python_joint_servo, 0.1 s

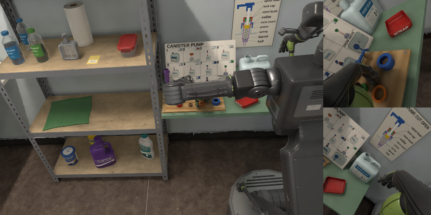R joints 126 15 -79 131 -84 98 -64, 280 3 1078, 0 0 -100, 100 0 0, 96, tips 15 -12 123, 21 106 124, 4 106 125, -13 107 122, -28 104 102. L joints 20 85 -49 105 108 -34 -50, 378 376 756, 1 0 -100, -66 75 0, 56, tips 15 -11 124, 24 -83 125, 6 -82 125, -10 -40 66, -22 -39 60. Torso joints 361. Base. Camera -790 558 1742, 76 3 -65, -3 -100 -9
right.servo_j([2.193, 0.264, -1.385, 2.288, -1.470, 1.716, -1.110])
right.gripper.move(0.096)
right.move_thumb(0.015, -0.012, 0.123)
right.move_index(0.021, 0.106, 0.124)
right.move_middle(0.004, 0.106, 0.125)
right.move_ring(-0.013, 0.107, 0.122)
right.move_little(-0.028, 0.104, 0.102)
left.servo_j([0.356, 1.487, -0.853, 1.824, 1.884, -0.593, -0.869])
left.gripper.move(0.056)
left.move_thumb(0.015, -0.011, 0.124)
left.move_index(0.024, -0.083, 0.125)
left.move_middle(0.006, -0.082, 0.125)
left.move_ring(-0.010, -0.040, 0.066)
left.move_little(-0.022, -0.039, 0.060)
torso.move(0.361)
base.move(0.000, 0.000, 0.000)

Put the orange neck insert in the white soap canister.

left.servo_j([0.359, 1.482, -0.852, 1.819, 1.881, -0.598, -0.869])
left.gripper.move(0.033)
left.move_thumb(0.015, -0.024, 0.124)
left.move_index(0.024, -0.071, 0.125)
left.move_middle(0.006, -0.070, 0.125)
left.move_ring(-0.010, -0.040, 0.067)
left.move_little(-0.021, -0.039, 0.059)
